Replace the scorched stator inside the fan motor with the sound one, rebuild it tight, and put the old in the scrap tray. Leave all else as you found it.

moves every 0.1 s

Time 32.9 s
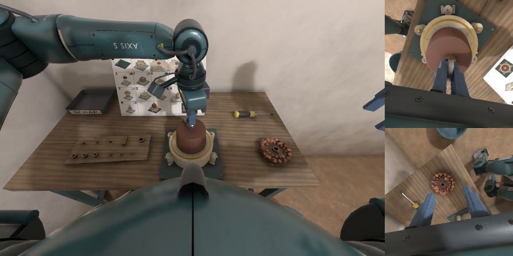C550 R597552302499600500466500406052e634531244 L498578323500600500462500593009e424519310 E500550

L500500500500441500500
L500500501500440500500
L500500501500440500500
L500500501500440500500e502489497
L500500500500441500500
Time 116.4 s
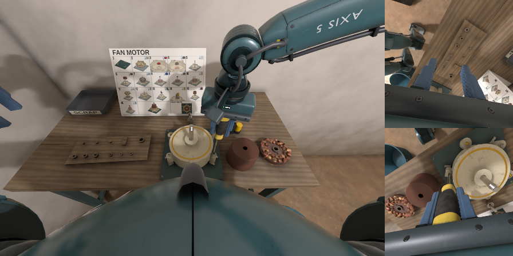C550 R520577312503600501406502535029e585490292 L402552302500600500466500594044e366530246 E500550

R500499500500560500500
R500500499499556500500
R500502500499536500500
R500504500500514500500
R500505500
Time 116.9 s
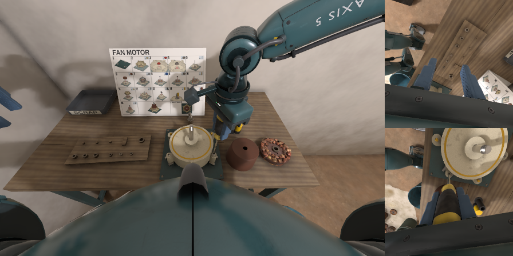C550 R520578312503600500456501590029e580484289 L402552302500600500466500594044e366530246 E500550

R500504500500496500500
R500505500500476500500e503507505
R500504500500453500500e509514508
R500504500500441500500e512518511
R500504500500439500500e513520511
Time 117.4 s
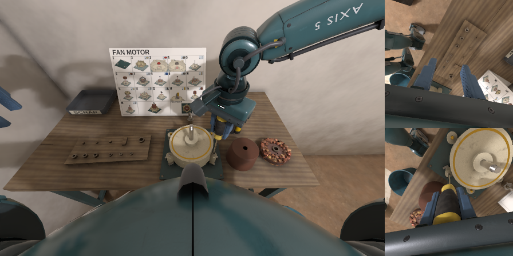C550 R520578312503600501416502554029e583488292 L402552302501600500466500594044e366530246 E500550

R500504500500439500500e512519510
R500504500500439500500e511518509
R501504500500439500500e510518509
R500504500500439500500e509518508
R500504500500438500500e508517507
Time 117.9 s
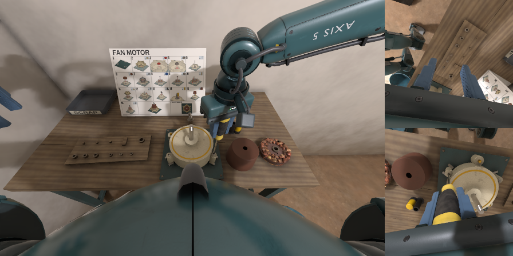C550 R520578312502600501412503452029e588497296 L402552302500600500466500594044e366530246 E500550

R500504499500438500500e507516507
R500504499500439500500e506516507
R500504499500439500500e506515506
R501504499500439500500e505515505
R501504499500439500500e505515505
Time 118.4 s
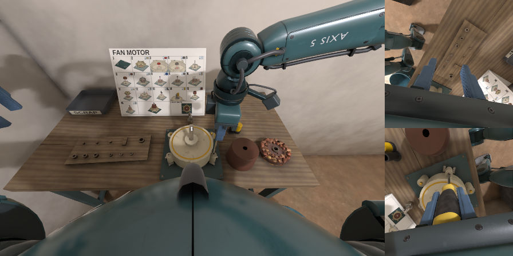C550 R519578311502600502502502400029e591504298 L402552302501600500466500594044e366530246 E500550

R501504499500439500500e504515505
R501504500499438500500e504513504
R501504500499438500500
R500504499500439500500
R500504499500439500500
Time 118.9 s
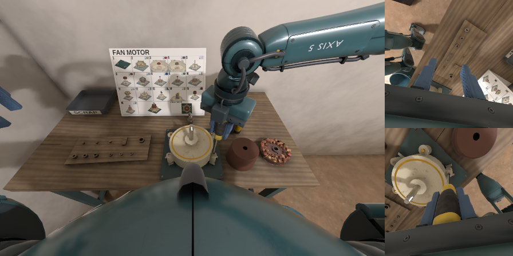C550 R519578311502600501589499454029e593510300 L402552302501600500466500594044e366530246 E500550

R500504499500438500500e502512504
R501504499499438500500e502510503
R501503499500443500500e502510502
R501503499499463500500
R500504500499485500500
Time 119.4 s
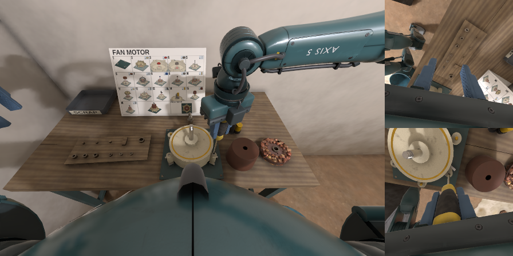C550 R519578311502600501590497543029e593514302 L402552302501600500466500594044e366530246 E500550

hold
hold
R501500499
R501496500499503501500
R501496500499523500500
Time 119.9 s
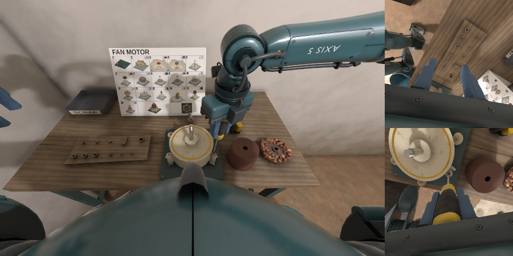C550 R519577311502600500590498544029e594514301 L402551302500600500466500594044e366530246 E500550

R500497500499545500500e497491498
R499499500500557500500
R499499501500560500500
R500500500500560500500e498488496
R500500500500560500500
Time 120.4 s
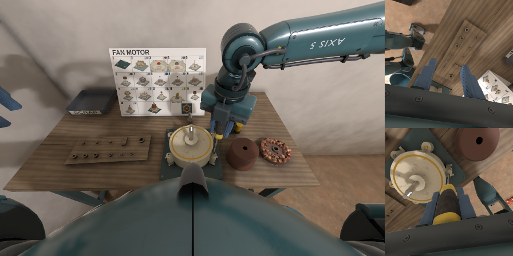C550 R519577311502600500584499446029e593509300 L402552302500600500466500594044e366530246 E500550

R500500500500560500500
R500500501500560500500e497487496
R500500501500560500500
R500500500500560500500
R500500500500560500500e496486494
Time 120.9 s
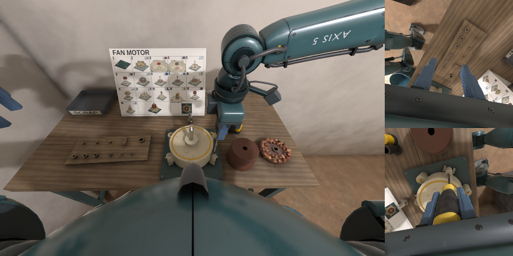C550 R519577311502600501502501400029e591503298 L402552302500600500466500594044e366530246 E500550

R500500501500560501500
R500500500500560501500
R500500500499560500500e493484494
R500500500499560500500
R500499501500560500500
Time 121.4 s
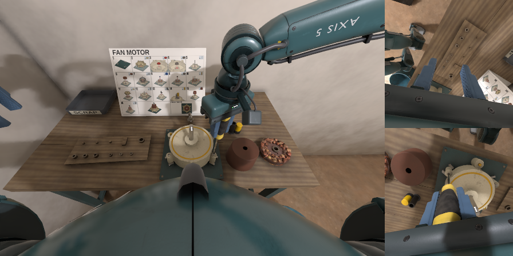C550 R520577311502600501408502461029e588495295 L402552302500600500466500594044e366530246 E500550

R501500500500560500500
R501500500499560500500e490482491
R500500500499560500500
R500499500500560500500
R500500500500560500500
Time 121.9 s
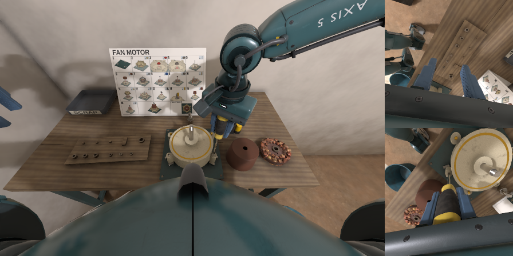C550 R520577312503600501416502554029e583486290 L402552302500600500466500594044e366530246 E500550

R500500499499556500500
R500502500499536500500
R500503500500514500500
R500505500
R500504500500496500500
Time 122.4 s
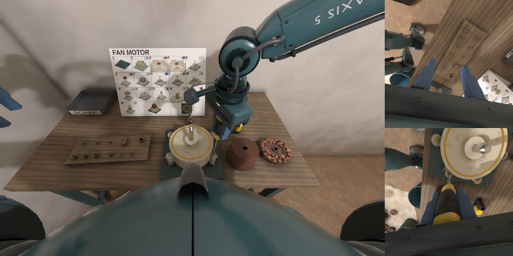C550 R520578312503600501456501590029e578482288 L402552302500600500466500594044e366530246 E500550

R500505500500475500500
R500505500500453500500
R501505500500442500500e513518511
R501504500500439501500e513518510
R500504500500439500500e512518510
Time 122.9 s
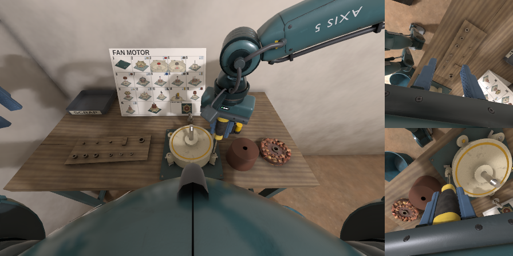C550 R520578312503600501403502525029e584489292 L402552302501600500466500594044e366530246 E500550

R500504500500439500500e510519510
R500504500500439500500e510519509
R500504500500438500500e510518508
R500504500500438500500e509518508
R501504500500439500500e508517507
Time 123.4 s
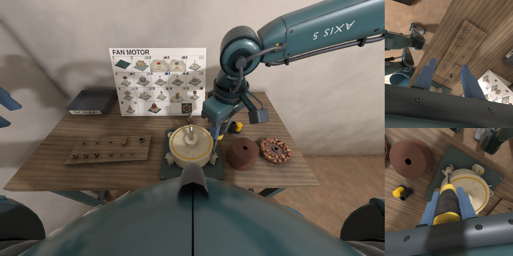C550 R519578312502600501433503426029e588497296 L402552302501600500466500594044e366530246 E500550

R501504500500439500500e508516507
R501504499500439500500e507516506
R500504499500439500500e506515506
R500504499500439500500e505514505
R501504499500438500500e504515505
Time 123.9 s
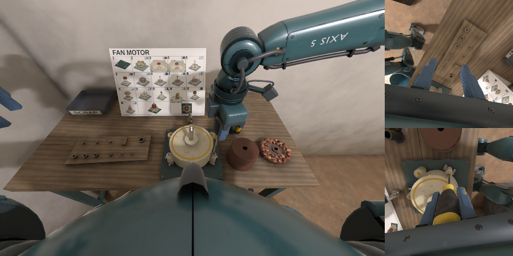C550 R519578311502600501533500406029e591504298 L402552302501600500466500594044e366530246 E500550

R501504499500438500500e505515505
R501504500500439500500e504514505
R501504500500439500500e503514504
R501504500500439500500e503514504
R501504499500438500500e502513504
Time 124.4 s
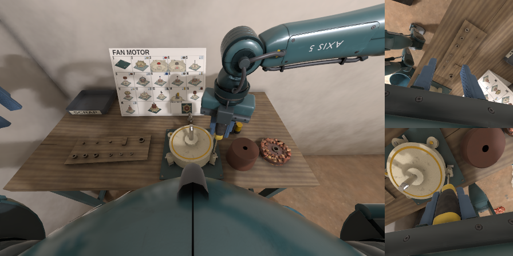C550 R519578311502600501597498475029e593510300 L402552302501600500466500594044e366530246 E500550

R501504500500438500500e501512504
R500504500500443500500e501511503
R500504500499463500500
hold
hold
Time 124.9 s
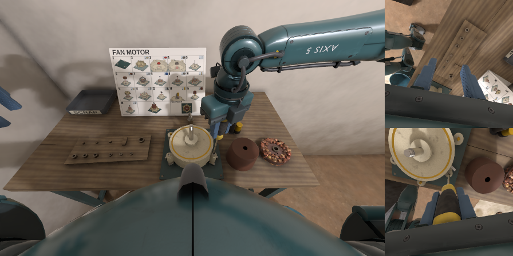C550 R519578311502600500588498548029e593513301 L402552302501600500466500594044e366530246 E500550

R500504499500499500500
hold
R501503499
R501500500
R501496500499503500500
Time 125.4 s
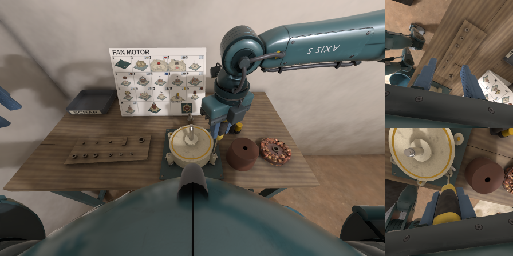C550 R519577311502600501587498548029e593513301 L402552302501600500466500594044e366530246 E500550

R500496500499523500500
R500497499499546500500
R500499500500557500500e499490497
R500500501500559500500
R500500500500560500500e498487496
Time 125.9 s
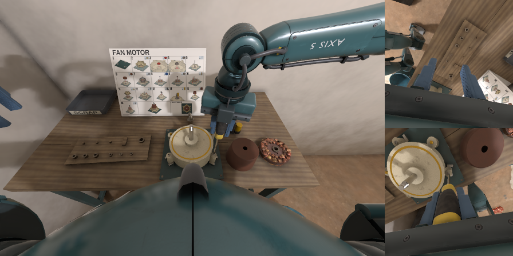C550 R519577311502600500597498476029e593510300 L402552302500600500466500594044e366530246 E500550

R499500500500560500500
R499499500500560500500e497486495
R500500501500560500500
R500500501500560500500
R500500501500560500500e496486495
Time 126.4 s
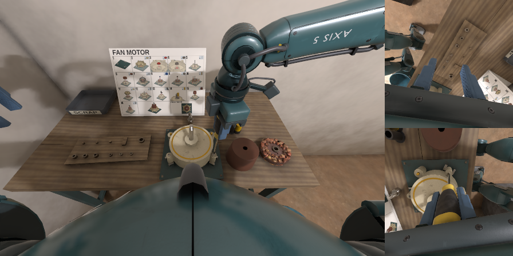C550 R519577311502600501524500403029e591503298 L402552302500600500466500594044e366530246 E500550

R500500500500560500500
R500500500500560500500
R501500500500560500500e494485493
R501499501500560501500
R500499500500560500500
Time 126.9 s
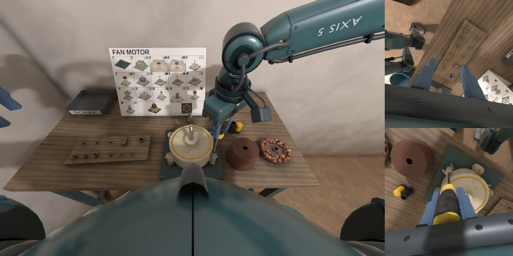C550 R520576312502600502419503442029e589496295 L402552302500600500466500594044e366530246 E500550

R500500500499560500500e490483493
R500500500499560500500
R500500500500560500500
R501500500500560500500
R501500500499560500500e487481489
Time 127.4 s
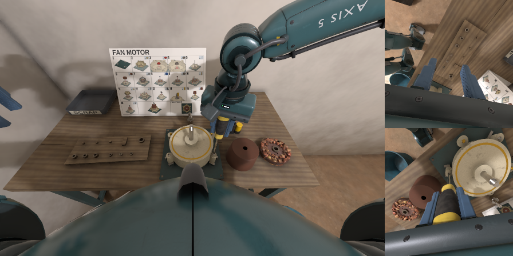C550 R520577312503600501406502535029e583487291 L402552302500600500466500594044e366530246 E500550

R500500500499560500500
R500500500500556500500
R500502500500536500500
R500504500500514500500
R500505500
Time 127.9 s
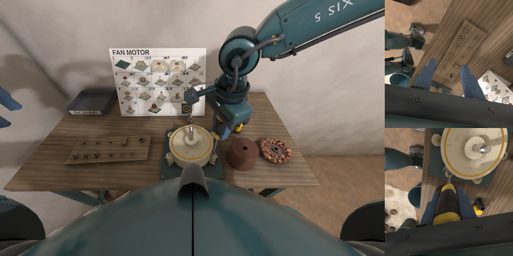C550 R520578312503600501456501590029e577481287 L402552302500600500466500594044e366530246 E500550

R500504500500496500500
R500505500500475500500
R500505500500453500500
R501504500500441500500
R501504500500438501500
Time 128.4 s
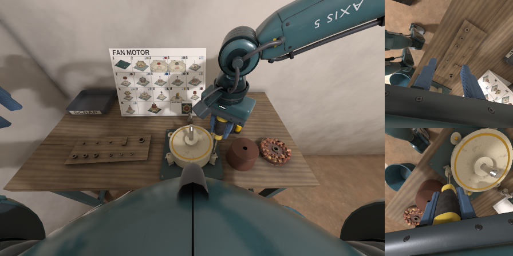C550 R520578312503600501411502545029e581486290 L402552302501600500466500594044e366530246 E500550

R501504500500437500500e514519511
R500504500500437500500e510518510
R500504500500438500500e510518509
R500504500500438500500e510519509
R500504500500438500500e509518508
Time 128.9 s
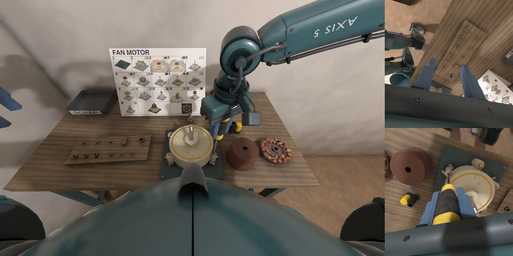C550 R520578312502600501414503449029e587494295 L402552302501600500466500594044e366530246 E500550

R500504499500437500500e509518508
R501504499500437500500e508517507
R501504499500438500500e507516506
R501504499500438500500e507516506
R501504500500438500500e506516506
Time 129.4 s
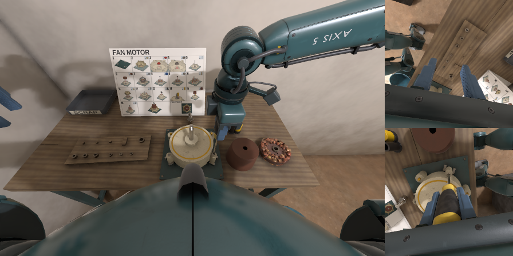C550 R519578311502600501506501400029e591502298 L402552302501600500466500594044e366530246 E500550

R501504500500437500500e505514505
R501504500500437500500
R501504499500438500500
R501504499500438500500
R501504499500438500500e502512504
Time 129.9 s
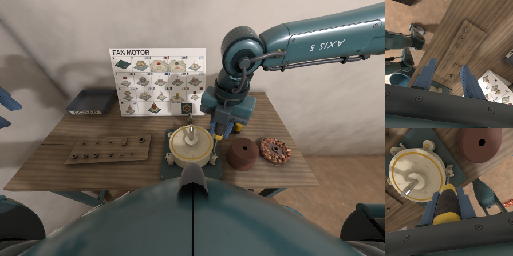C550 R519578311502600501596499471029e593509300 L402552302501600500466500594044e366530246 E500550

R501504500500438500500e502510503
R500504500500437500500e501511504
R500504500500437500500e501513504
R501504500500438500500e501511503
R501504500499442500500
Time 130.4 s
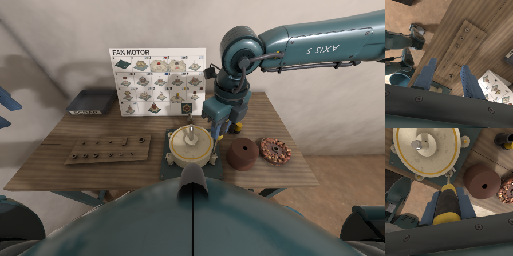C550 R519578311502600501570498572029e593513301 L402552302501600500466500594044e366530246 E500550

R501504500499462500500
hold
R500504499500496500500
hold
hold
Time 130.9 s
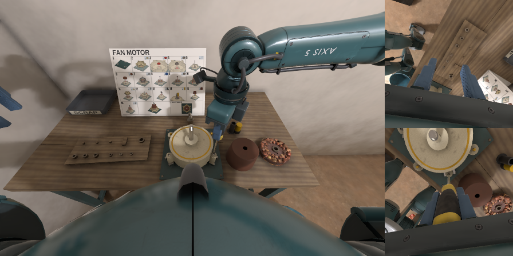C550 R519578311503600501551498586029e593515302 L402552302500600500466500594044e366530246 E500550

R501496500
R501488500
R500481500
R500480500500502500500
R498481503500511500500
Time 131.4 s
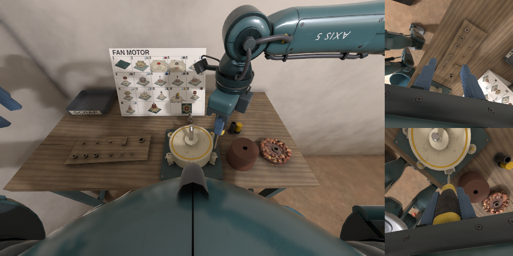C550 R519570311502600500553499585029e594513301 L402552302500600500466500594044e366530246 E500550

R497482506499522500500
R496488507499532500500e494487498
R496494507499537500500e494488498
R496499506499540500500e494491499
R495500507499540500500e494494500
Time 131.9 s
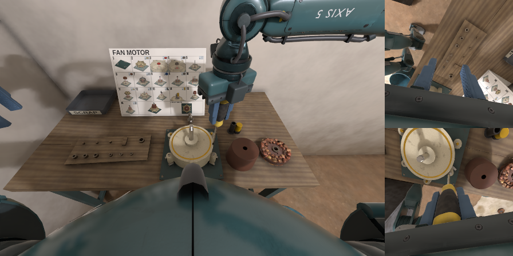C550 R517566314502600498593499538029e591507300 L402552302500600500466500594044e366530246 E500550

R495500508499540500500e494494500
R495500508499540500500e494492499
R496500508499541500500e494492499
R495500507499540500500e494492499
R495500508499540500500e493492499
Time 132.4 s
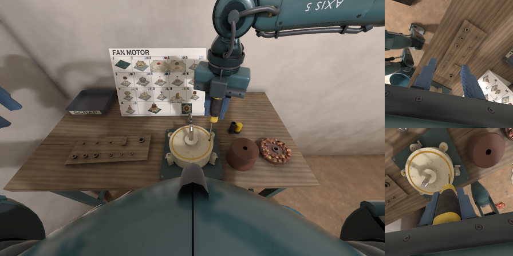C550 R515566318501600497596499473029e588503300 L402552302500600500466500594044e366530246 E500550

R495500508499540500500e493492499
R495500508499540500500e493492499
R495500508499540500500e493491498
R495500508499541500500
R495500507499541500500
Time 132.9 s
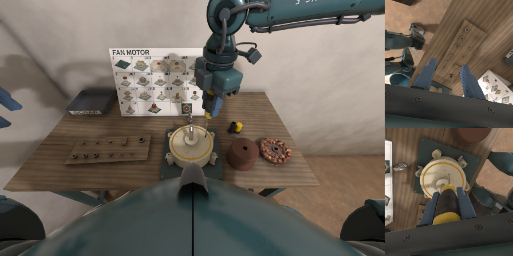C550 R512567323499600498547499412029e584499299 L402552302500600500466500594044e366530246 E500550

R496500508499540500500
R495500508499540500500
R495500508499540500500e490489497
R495500508499540500500e489488496
R495500508499540500500e489489496
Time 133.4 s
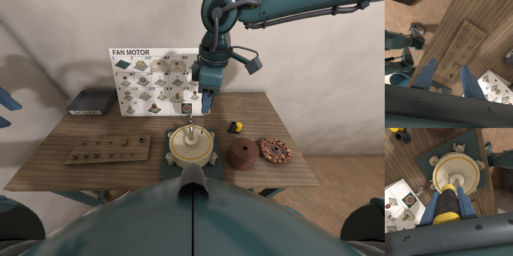C550 R510567327497600499477499403029e580494298 L402552302500600500466500594044e366530246 E500550

R495500508499540500500e489490497
R496500508499540500500e488490497
R496500508499540500500e487490497
R495500508499540500500e486491496
R495500508498540500500e485491496
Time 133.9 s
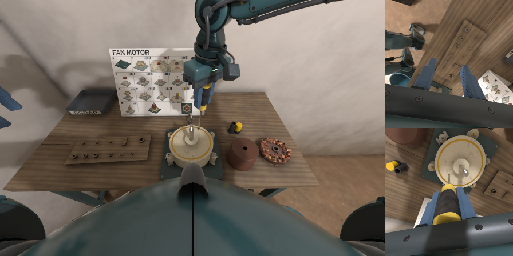C550 R507567331498600501418499443029e573489296 L402552302500600500466500594044e366530246 E500550

R495500508499541500500e485491496
R496500508499541500500e485491496
R496500508499540500500
R496500508499540500500
R495500508499540499500
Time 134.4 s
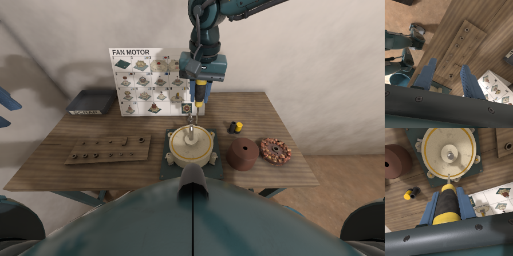C550 R505567335499600503400498506029e565485294 L402552302500600500466500594044e366530246 E500550

R496500508499540500500e488499501
R496500508499540500500e495506506
R497501508499540500500e496507507
R496501508498540500500e494506506
R496500507499540500500e492504504
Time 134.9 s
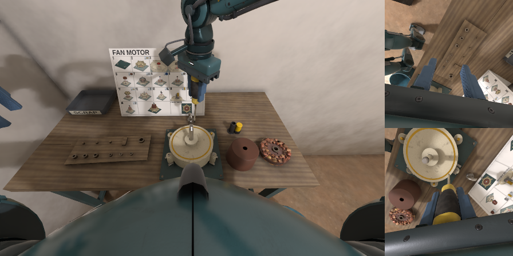C550 R503567339501600502434499575029e561486296 L402552302500600500466500594044e366530246 E500550

R495500507499541500500e493505505
R496500507499541500500e492505504
R496501508499540500500e493506505
R496502507499540500500e491504503
R496502506499540500500
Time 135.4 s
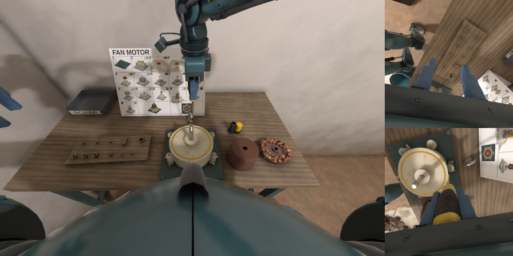C550 R501568343502600501502499600029e557489298 L402552302500600500466500594044e366530246 E500550

R497504505499539500500
R497515506499531500500
R497525506499521500500
R498521504499510500500
hold
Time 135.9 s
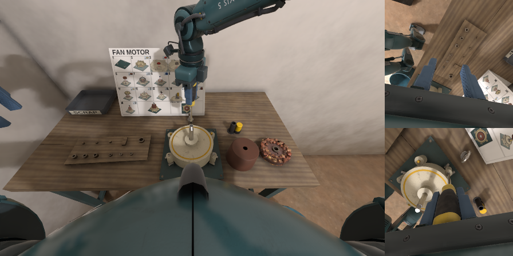C550 R499576345503600500541499591029e551491299 L402552302500600500466500594044e366530246 E500550

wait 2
R500500500500500500500
hold
R500502499
R500506499
R500508499
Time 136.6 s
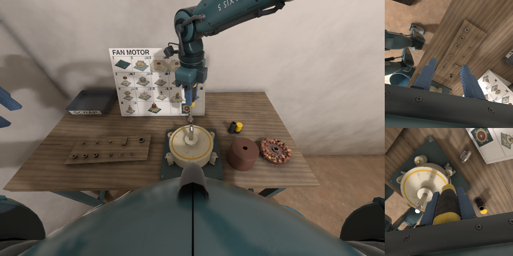C550 R499577345503600500541499591029e551492300 L402552302500600500466500594044e366530246 E500550

R499507500
R500505500
R500505500
R500506500500487500500
R500506501500464500500
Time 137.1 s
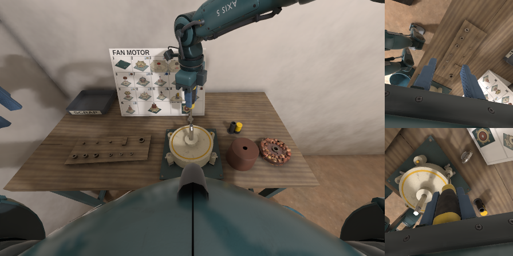C550 R499578345503600500535499594029e550493301 L402552302500600500466500594044e366530246 E500550

R500505501500446500500
R500504501500439500500
R500504500500438500500
R500504500500438500500
R500504501500438500500
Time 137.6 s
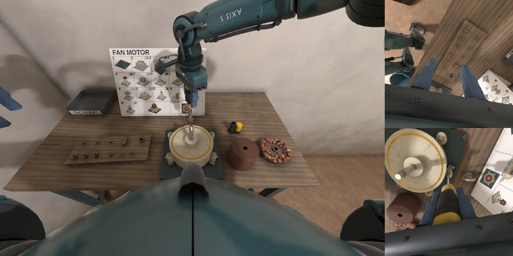C550 R499578346504600501438502578029e556499305 L402552302501600500466500594044e366530246 E500550

R500504501500438500500
R500504501500451500500e506510505
R500504500500475500500e503504502
Re501502501
hold
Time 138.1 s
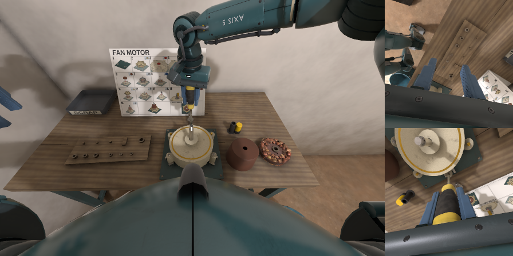C550 R498579346503600501403503523029e559503307 L402552302500600500466500594044e366530246 E500550

hold
R501504500499478500500
R500504500499456500500
R500504500499445500500
R500504500500444500500e505510504
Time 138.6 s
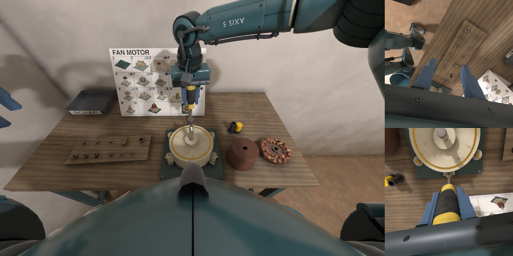C550 R498578346503600501401503484029e561506308 L402552302500600500466500594044e366530246 E500550

R500504500500445500500e506509503
R500504500500445500500e505511504
R500504500499444500500e505512504
R500504500499444500500e505511503
R500504500500445500500e504510503
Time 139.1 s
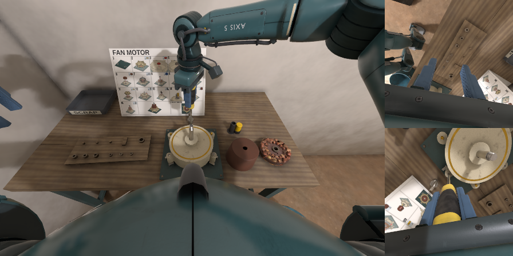C550 R498579345503600501459502409029e563511310 L402552302500600500466500594044e366530246 E500550

R500504500500445500500e504510503
R500504500500444501500e504510503
R500504500499444501500
R500504500500445500500
R500504499500445500500
